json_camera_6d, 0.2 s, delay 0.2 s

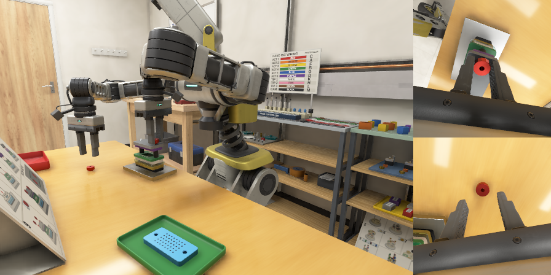R -388 47 819, 0 98 22, -92 -8 38, 45. L -160 4 774, 1 98 21, -56 18 -81, 24. Base. Camera 290, 0 -98 -22
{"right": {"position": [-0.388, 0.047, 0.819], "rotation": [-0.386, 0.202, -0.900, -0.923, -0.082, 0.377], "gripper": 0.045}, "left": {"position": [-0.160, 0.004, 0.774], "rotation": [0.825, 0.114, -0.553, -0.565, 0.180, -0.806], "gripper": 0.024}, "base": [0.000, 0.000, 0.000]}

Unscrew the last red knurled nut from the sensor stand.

{"right": {"position": [-0.389, 0.048, 0.819], "rotation": [-0.385, 0.202, -0.900, -0.923, -0.082, 0.377], "gripper": 0.045}, "left": {"position": [-0.162, 0.004, 0.776], "rotation": [0.960, -0.062, 0.275, 0.281, 0.206, -0.937], "gripper": 0.000}, "base": [0.000, 0.000, 0.000]}
